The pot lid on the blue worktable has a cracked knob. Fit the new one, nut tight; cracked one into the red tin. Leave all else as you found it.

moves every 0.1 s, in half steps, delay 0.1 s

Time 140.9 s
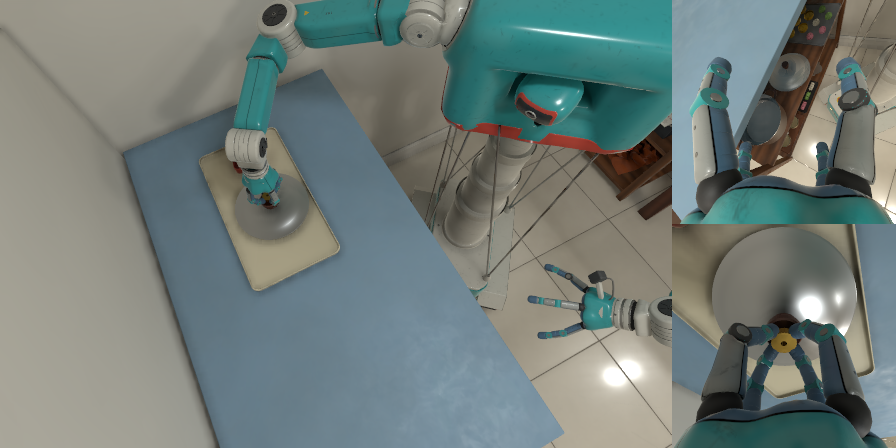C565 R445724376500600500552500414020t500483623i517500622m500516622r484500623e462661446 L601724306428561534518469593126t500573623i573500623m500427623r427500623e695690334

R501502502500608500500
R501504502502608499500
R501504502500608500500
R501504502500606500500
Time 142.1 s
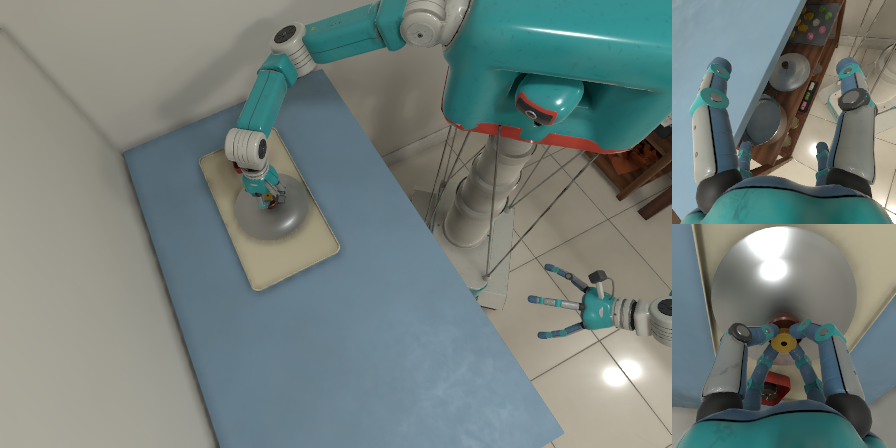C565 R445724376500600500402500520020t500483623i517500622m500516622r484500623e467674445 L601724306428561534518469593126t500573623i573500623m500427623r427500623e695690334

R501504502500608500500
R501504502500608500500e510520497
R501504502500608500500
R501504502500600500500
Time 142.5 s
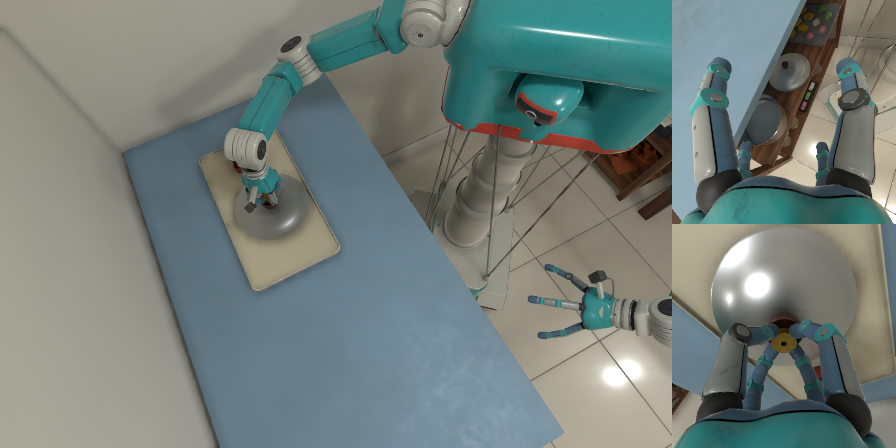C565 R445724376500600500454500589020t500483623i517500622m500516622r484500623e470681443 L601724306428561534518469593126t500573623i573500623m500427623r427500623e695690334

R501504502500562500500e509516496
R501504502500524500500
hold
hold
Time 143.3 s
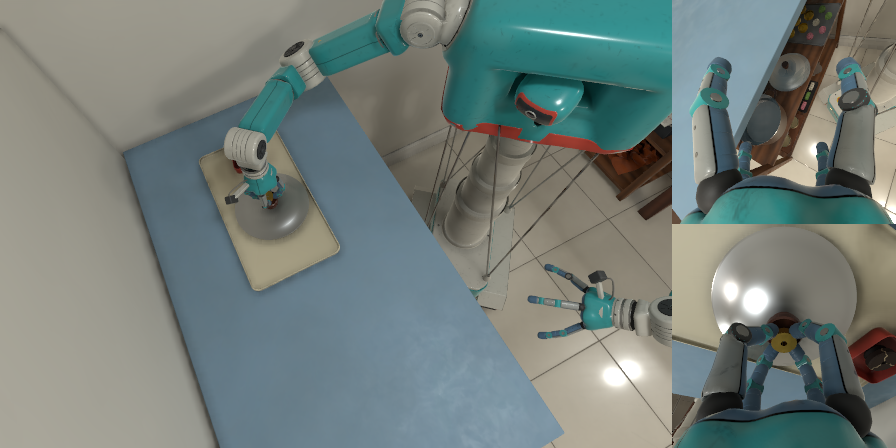C565 R445724376500600500491500600022t500482623i518500622m500517623r483500623e471683443 L601724306428561534518469593126t500573623i573500623m500427623r427500623e695690334

R501498502500454500500t500497500i503500500m500503500r497500500
R501496502500416500500t500496500i503500500m500504500r496500500
R500494500500398500500t500493500i508500500m500508500r492500500
R500494500500394500500i506500501
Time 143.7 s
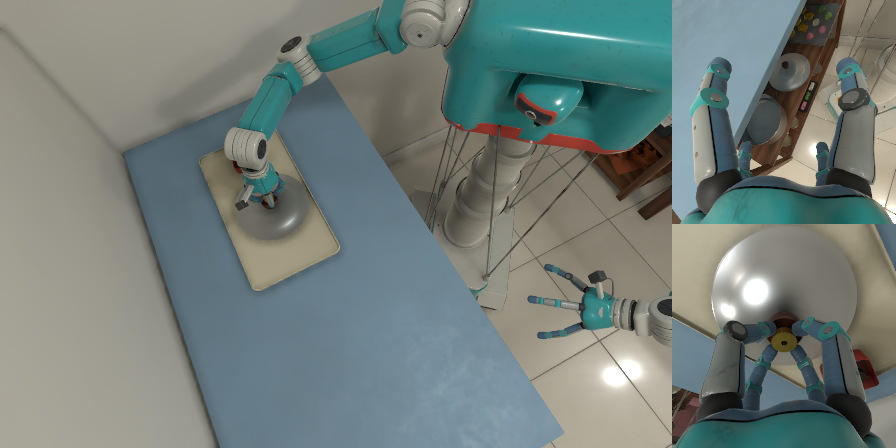C565 R445724376500600500450500587030t500478623i522500622m500521623r479500623e469680444 L601724306428561534518469593126t500573623i573500623m500427623r427500623e695690334

R500494500500394500500t500497500i504500501
R500494500499394498500t500499500
R501494502499394498500
R499494503500396500500
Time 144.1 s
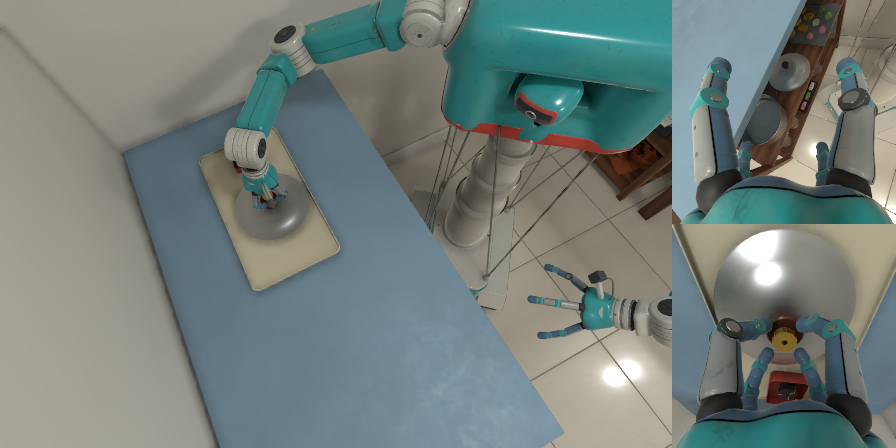C565 R445723376500600500403500524040t500473623i527500623m500527623r473500623e466673445 L601724306428561534518469593126t500573623i573500623m500427623r427500623e695690334

R499494503500396500500
R500494500500394500500
R500494500500394500500
R501496502502394499500
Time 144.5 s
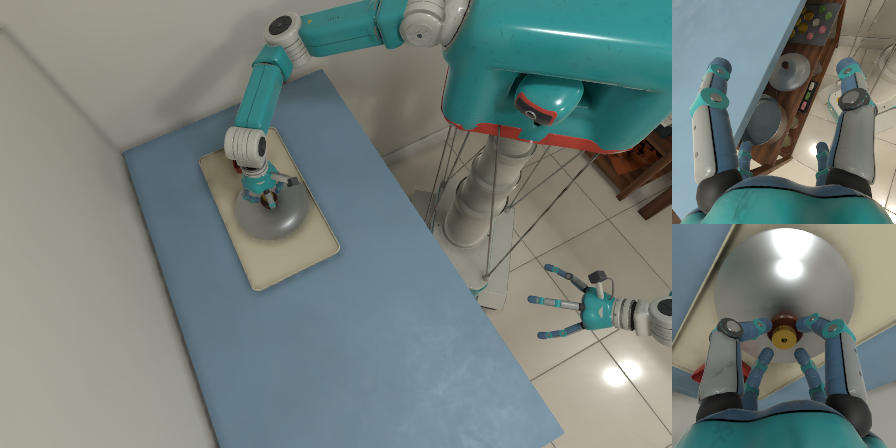C565 R445723376500600500415500448040t500473623i527500623m500527623r473500623e464668446 L601724306428561534518469593126t500573623i573500623m500427623r427500623e695690334

R501498502501394497500
R500498500499394498500
R500496500500394500500
R501496502500394500500
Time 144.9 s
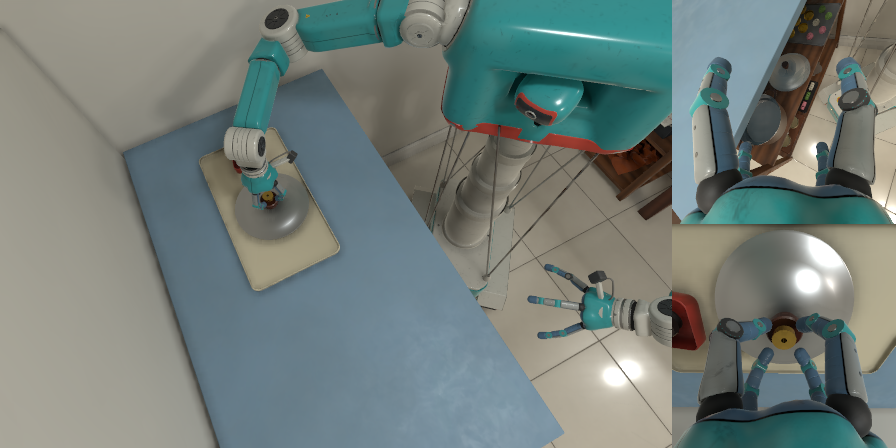C565 R445723376500600500479500402040t500473623i527500623m500527623r473500623e463663446 L601724306428561534518469593126t500573623i573500623m500427623r427500623e695690334

R500498500499394498500
R501498502500394500500
R500498500500394500500
R501498502500394500500
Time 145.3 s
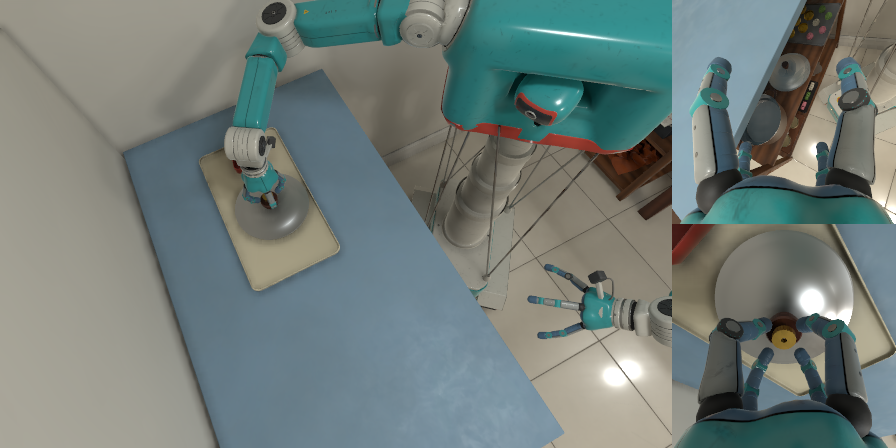C565 R445723376500600500556500417040t500473623i527500623m500527623r473500623e462659446 L601724306428561534518469593126t500573623i573500623m500427623r427500623e695690334

R500498500500394500500
R499496503500394500500
R501496502500396500500
R501498502502396499500
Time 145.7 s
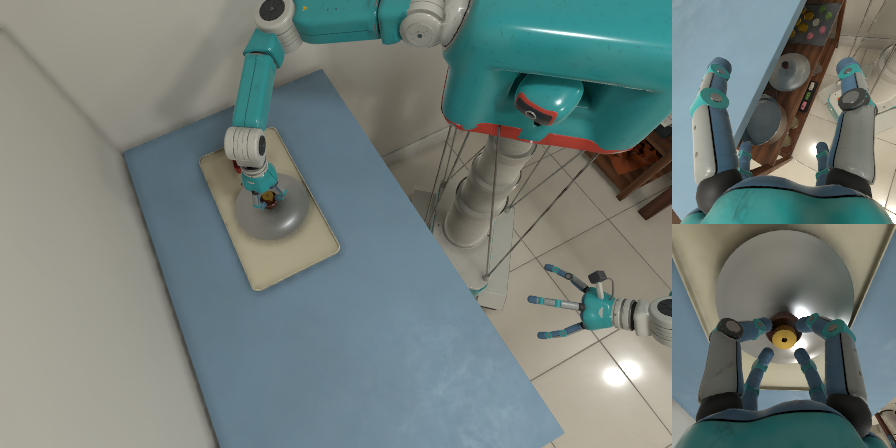C565 R445723376500600500598500482040t500473623i527500623m500527623r473500623e461656446 L601724306428561534518469593126t500573623i573500623m500427623r427500623e695690334

R500498500500394500500
R500498500500394500500
R501498502500394500500
R501496502500402500500
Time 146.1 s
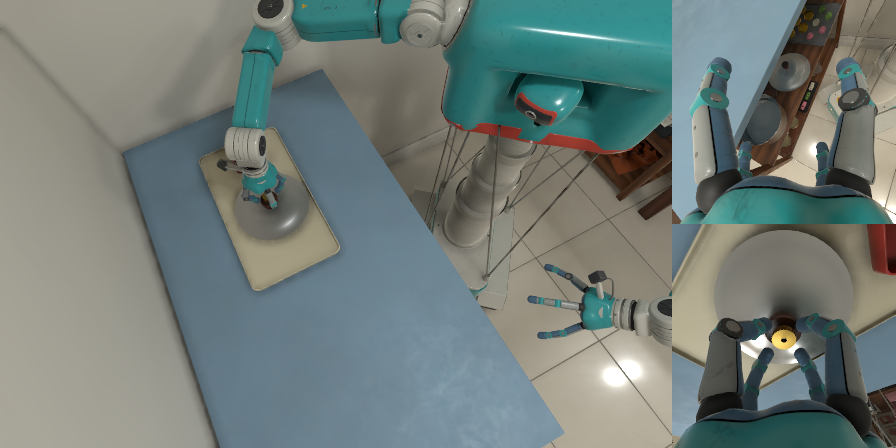C565 R445723376500600500581500558040t500473623i527500623m500527623r473500623e461653445 L601724306428561534518469593126t500573623i573500623m500427623r427500623e695690334

R501498502500438500500
hold
hold
R498496501500500500500
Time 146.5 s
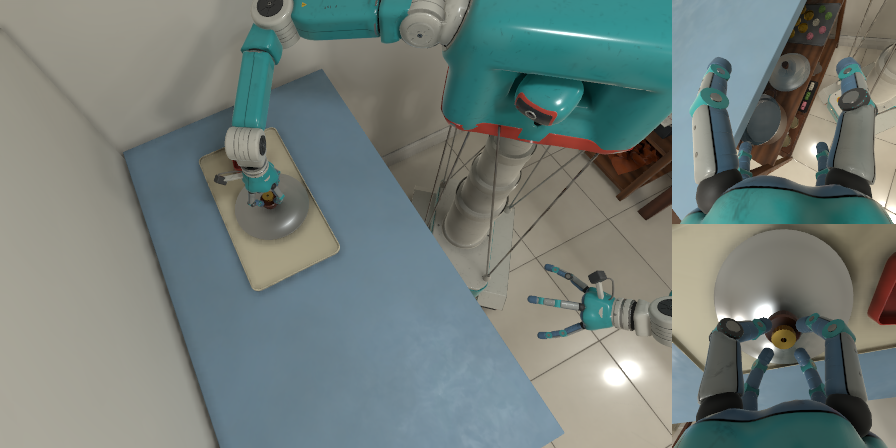C565 R445723376500600500554500584040t500473623i527500623m500527623r473500623e460652445 L601724306428561534518469593126t500573623i573500623m500427623r427500623e695690334

hold
hold
R501498502t500504500i496500500m500497500r504500500
R503500501t500505500i495500500m500496500r505500500
Ri495500500m500496500r505500500
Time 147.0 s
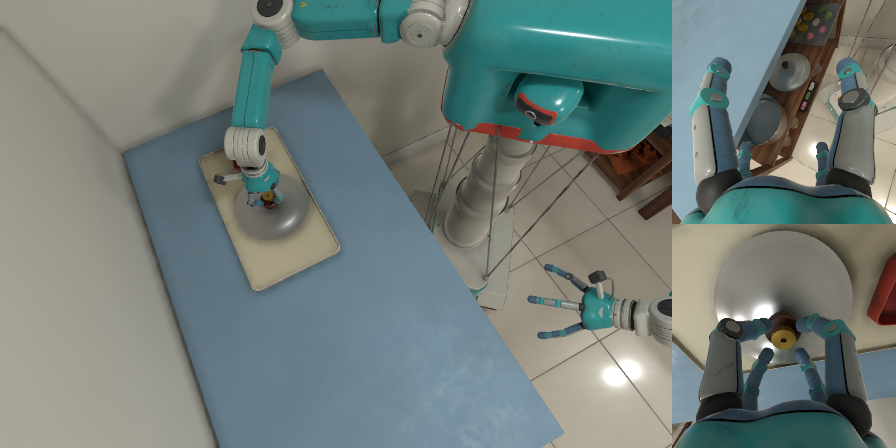C565 R445723376500600500554500584039t500474623i526500623m500526623r474500623e460652445 L601724306428561534518469593126t500573623i573500623m500427623r427500623e695690334

R501500502t500505500i495500500m500496500r505500500
R501500502501500497500t500505500i495500500m500496500r505500500
R501500502t500505500i495500500m500496500r505500500
R501500502500500500500t500499500i495500500m500496500r506500500
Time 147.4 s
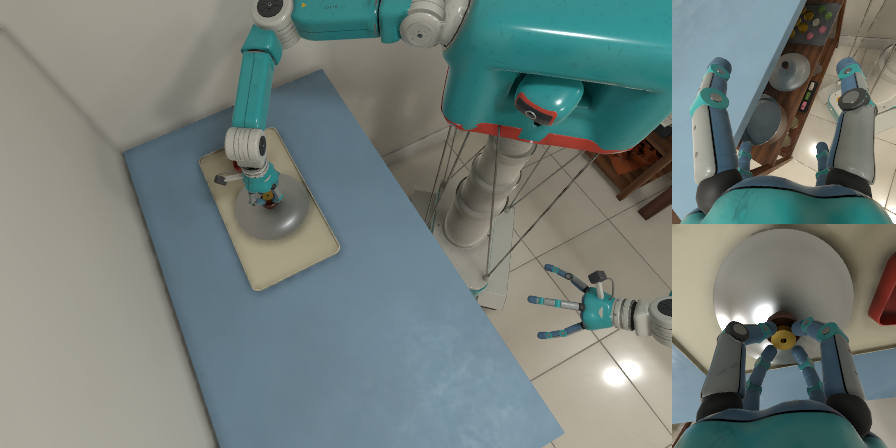C565 R445723376500600500554500584028t500480623i520500623m500522623r480500623e460652445 L601724306428561534518469593126t500573623i573500623m500427623r427500623e695690334

R501502502t500499500i499500500m500496501r501500500
R501502502500502500500i500500499m500496500
R501502502500506500500m500495500
R500504500500508500500t500508496i487500494m500489494r513500494
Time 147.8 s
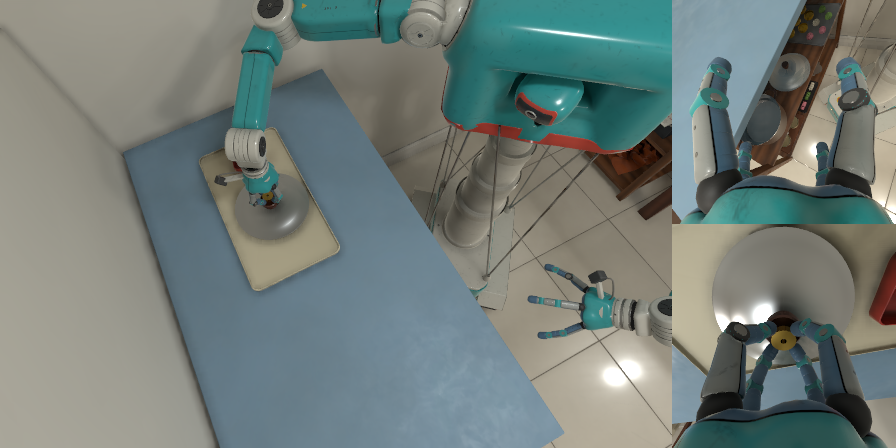C565 R445724376500600500555500584025t500480624i519500624m500518624r481500624e460653445 L601724306428561534518469593126t500573623i573500623m500427623r427500623e695690334

R500508500500514500500t500524486i466500478m500469478r534500477
R500508500500550500500t500533475i456500459m500458459r544500458
R501506502500588500500t500536469i454500449m500456450r546500448
R501508502500606500500r545500449
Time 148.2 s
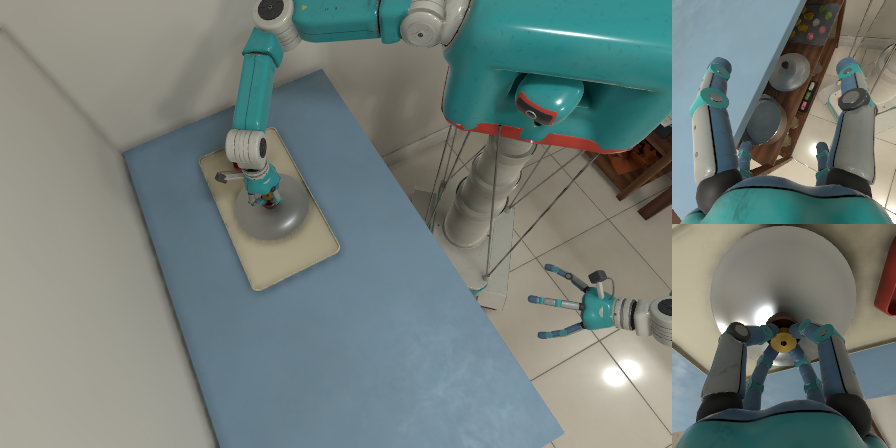C565 R445725376500600500570500572019t500483622i516500622m500515622r484500622e461654445 L601724306428561534518469593126t500573623i573500623m500427623r427500623e695690334

R501508502500610500500t500534470i455500450m500457451
R501510502500612500500t500534471
R501512502500610500500
R502514504500610500500
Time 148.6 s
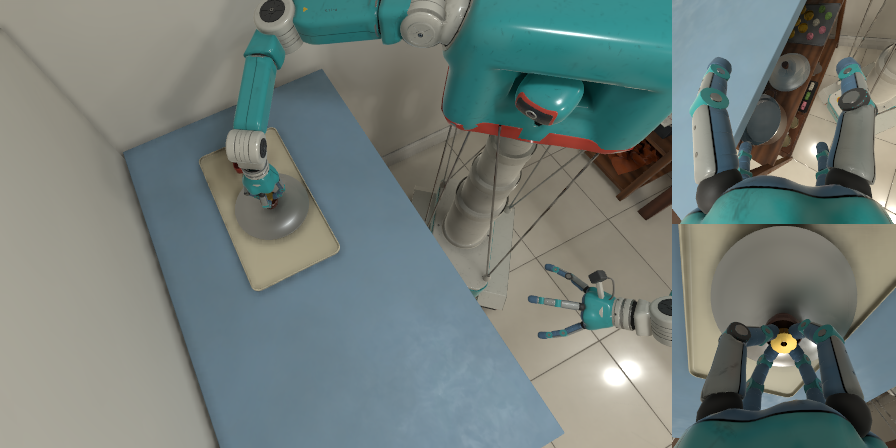C565 R445725376500600500600500499018t500483621i516500622m500515621r485500622e461656445 L601724306428561534518469593126t500573623i573500623m500427623r427500623e695690334

R502514504500612500500e507528505
R502514504500612500500e508532503
R502514504501610497500
R502514504501610497500
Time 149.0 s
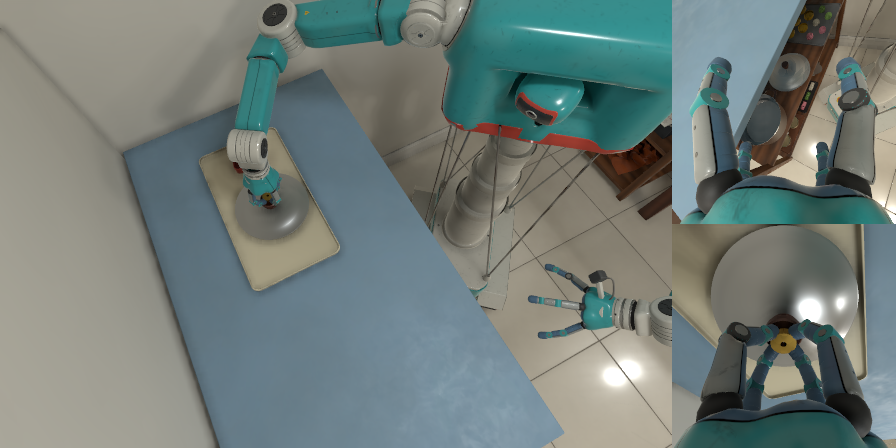C565 R445725376499600499567500426018t500483621i516500622m500515621r485500622e462660446 L601724306428561534518469593126t500573623i573500623m500427623r427500623e695690334

R502516504500610500500
R503516505500610500500
R503514505499612498500
R504516503501612497500i455500452m500457452
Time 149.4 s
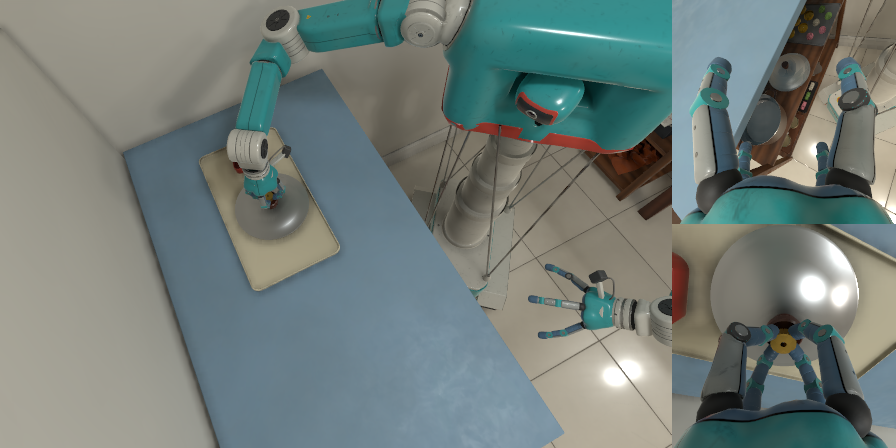C565 R445725376499600499481499402018t500484621i516500621m500515621r485500622e464665446 L601724306428561534518469593126t500573623i573500623m500427623r427500623e695690334

R504516503501610497500
R504516503499610498500
R504516503500610500500
R504516503502612499500
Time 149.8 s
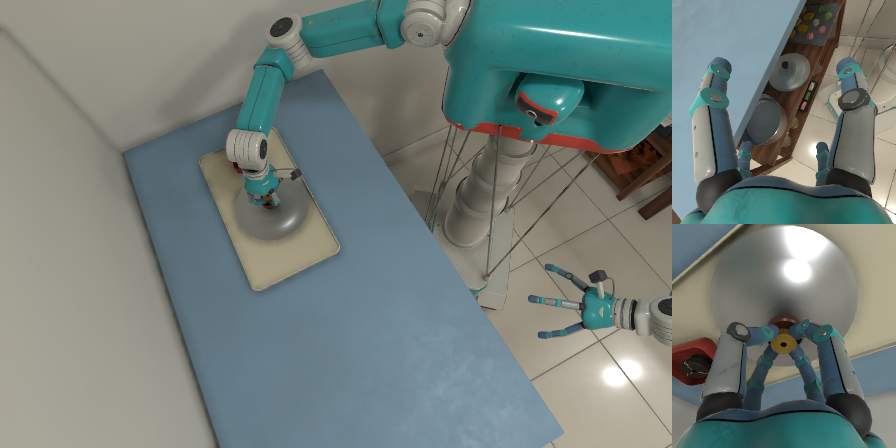C565 R445725376499600499421499439018t500484621i516500622m500515621r485500622e465669446 L601724306428561534518469593126t500573623i573500623m500427623r427500623e695690334

R504516503501604497500
R504516503499564498500
R504514503500524500500
hold
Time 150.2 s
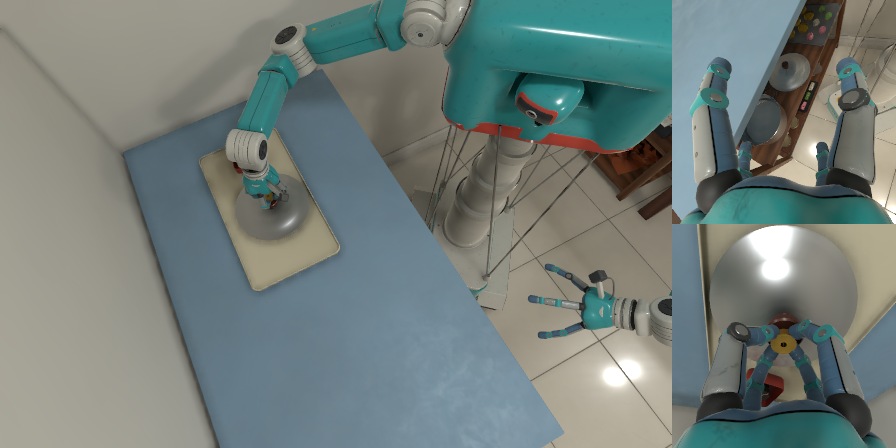C565 R445725376499600500400499503018t500484621i516500622m500515621r485500622e467674445 L601724306428561534518469593126t500573623i573500623m500427623r427500623e695690334

hold
R504516503501532497500
R504516503501562497500
R504516503501574497500
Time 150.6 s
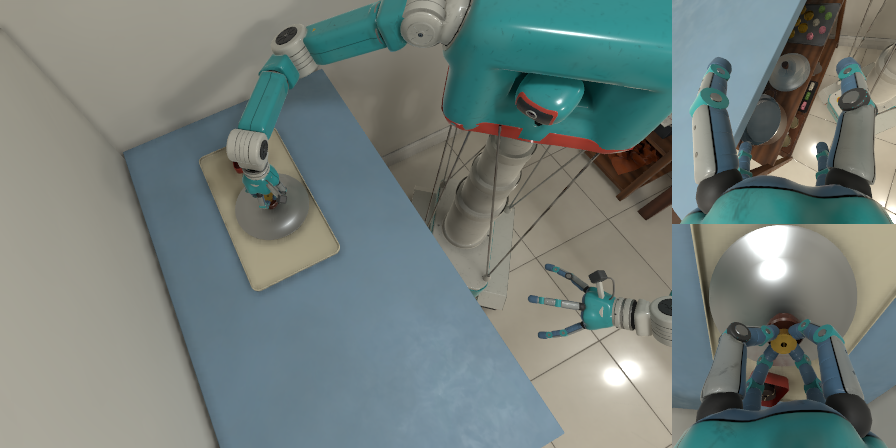C565 R445725376499600500401499513018t500484621i516500622m500515621r485500622e467675445 L601723306428561534518469593126t500573623i573500623m500427623r427500623e695690334

R504514503502570499500
R503514501502544499500
R503514501499518498500
R502514504499508498500
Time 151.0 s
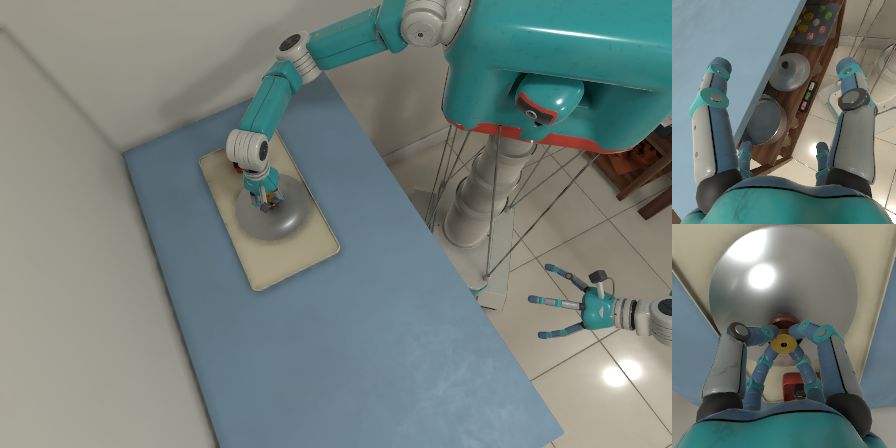C565 R445725376499600501416499554018t500484621i516500622m500515621r485500622e469679444 L601724306428561534518469593126t500573623i573500623m500427623r427500623e695690334

hold
Ri455500451r544500451
Rt500528480i461500466m500462467r539500466
R502508504t500510495i483500492m500484492r517500492
R502504504t500499500i500500501m500500501r500500501
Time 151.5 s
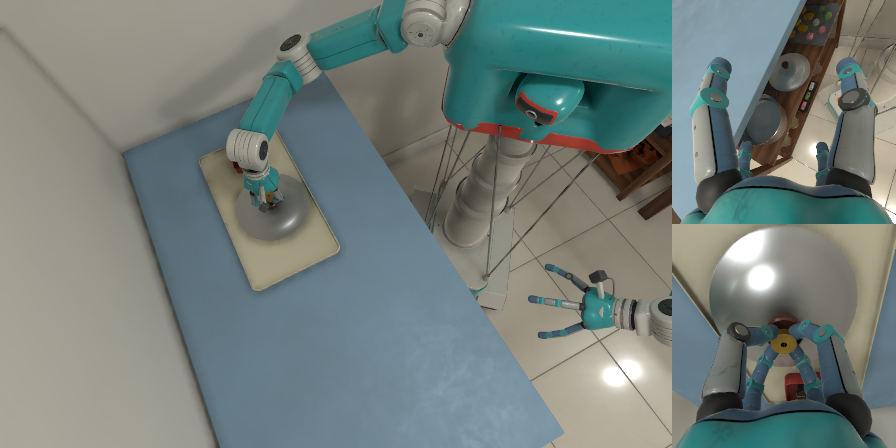C565 R445725376499600500417500555018t500484621i516500622m500515622r485500622e469679444 L601724306428561534518469593126t500573623i573500623m500427623r427500623e695690334

R501500502t500498500i501500500m500501500r498500500
R501496502t500497499i502500499m500502499r497500499
R501492502t500497500i503500499m500503499r497500499
R501484502500500500500t500486501i514500500m500515500r485500500
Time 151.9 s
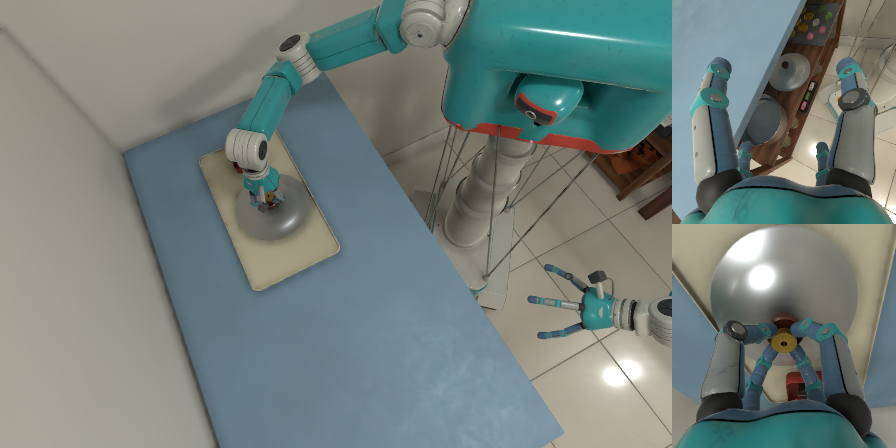C565 R445725376500600500417500556025t500480621i519500622m500518622r482500622e469679444 L601724306428561534518469593126t500573623i573500623m500427623r427500623e695690334

R501462502499496503500t500479502i523500501m500523501r478500501e490478507
R504438503496490506500t500473501i527500501m500528501r472500501e482454518
R510430506495484512500i522500500m500522500r478500500e485452528
R517432512493478517500t500489500i513500500m500514500r486500500e492460533
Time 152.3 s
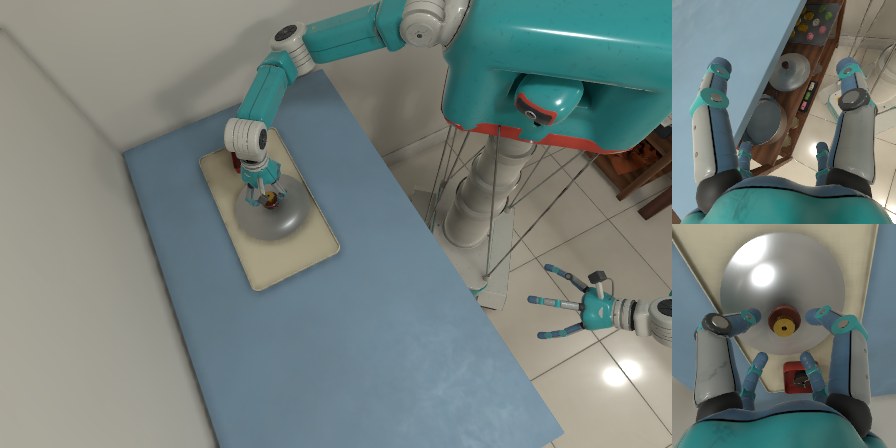C565 R445715376496600498415498552073t500455623i543500624m500542623r458500623e467674446 L601723306428561534518469593126t500573623i573500623m500427623r427500623e695690334

R525436514492474520500
R530438516494472519500
R532440520494472519500e500456540
R535442521496474520500e500450540
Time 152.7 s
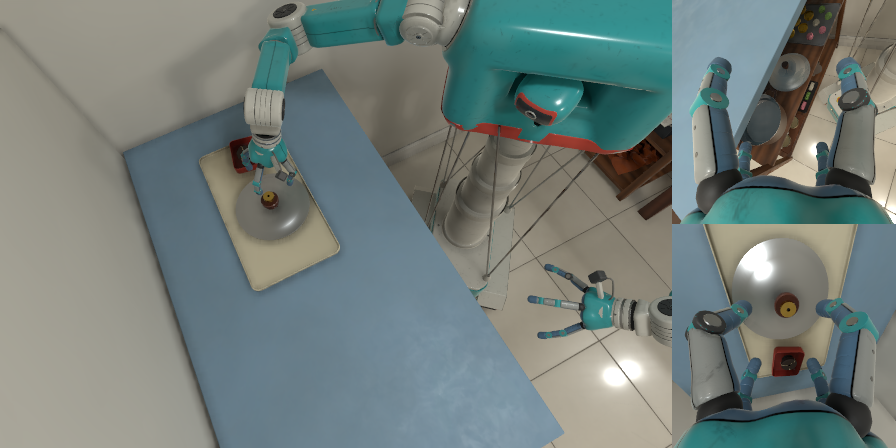C565 R451701379483598491407487535089t500449623i551500623m500551623r449500623e466666454 L601724306428561534518469593126t500573623i573500623m500427623r427500623e695690334

R537444520496474520500e504466531
R534448519496476520500
R520468513499486512500
R507488505
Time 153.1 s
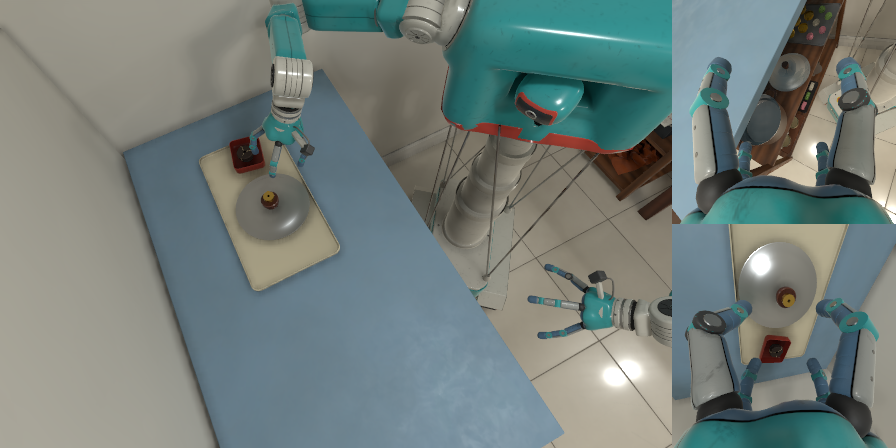C565 R458690383471594484405474518089t500449623i551500623m500551623r449500623e467658461 L601724306428561534518469593126t500573623i573500623m500427623r427500623e695690334

R500496500500500500500
hold
hold
hold
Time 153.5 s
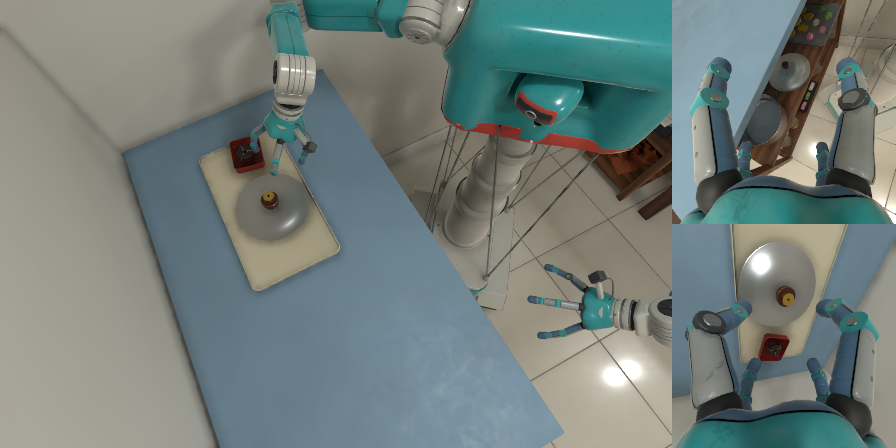C565 R458690384470594484405473517089t500449623i551500623m500551623r449500623e467658462 L601724306428561534518469593126t500573623i573500623m500427623r427500623e695690334

hold
hold
hold
hold
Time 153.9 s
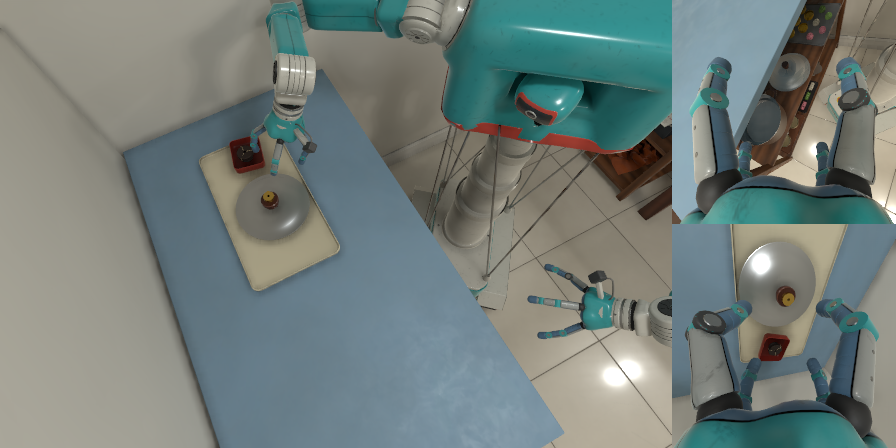C565 R458690384470594484405473517089t500449623i551500623m500551623r449500623e467658462 L601724306428561534518469593126t500573623i573500623m500427623r427500623e695690334

hold
hold
hold
hold
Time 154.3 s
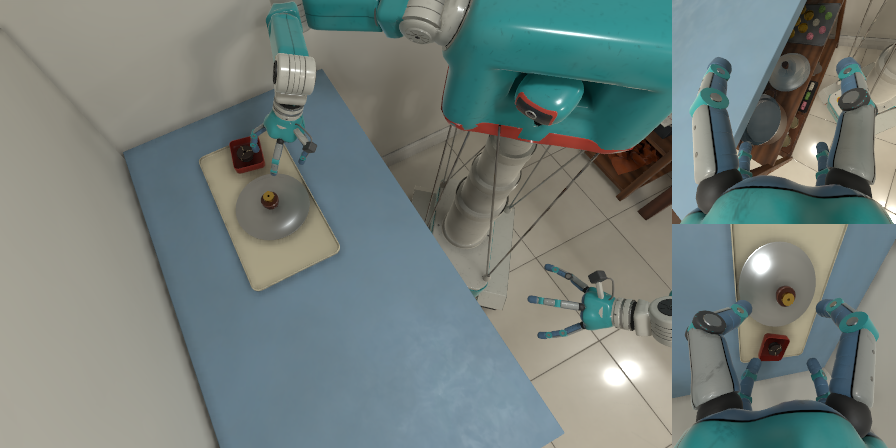C565 R458690384470594484405473517089t500449623i551500623m500551623r449500623e467658462 L601724306428561534518469593126t500573623i573500623m500427623r427500623e695690334

done
